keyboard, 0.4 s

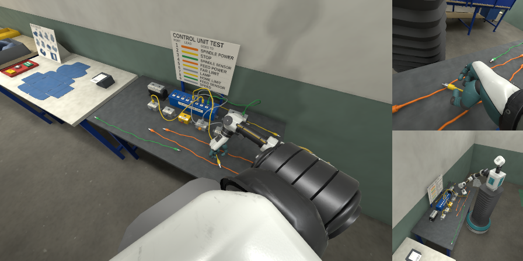R 126 680 291, 17 91 -38, -96 5 -29, 13, tips 17 27 107, 17 67 108, 7 43 74, -10 40 66, -22 39 60. Base. Head -33 55. Camera 730, 0 82 57, 100 0 0

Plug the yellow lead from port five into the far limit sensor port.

> a2 f17 w1 e1
